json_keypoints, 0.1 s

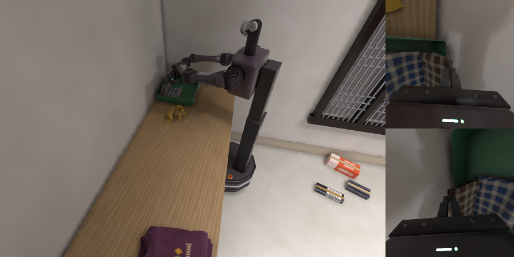R 786 -81 167, 68 37 -64, -60 -22 -77, 7. L 736 60 167, 72 26 -64, 60 22 77, 4. Base. Camera -276 1265 1145, 36 -61 -70, -85 -52 2
{"right": {"points": [705.2, -125.6, 243.6, 794.4, -77.8, 177.7, 778.2, -83.6, 157.0]}, "left": {"points": [649.2, 28.6, 244.0, 743.2, 62.5, 176.5, 728.6, 57.2, 157.9]}, "base": [0.0, 0.0, 0.000]}

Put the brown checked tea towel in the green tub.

{"right": {"points": [712.8, -123.9, 236.5, 803.8, -76.4, 173.0, 788.4, -82.0, 152.3]}, "left": {"points": [657.8, 30.2, 236.9, 752.2, 63.9, 170.3, 740.5, 59.7, 154.6]}}
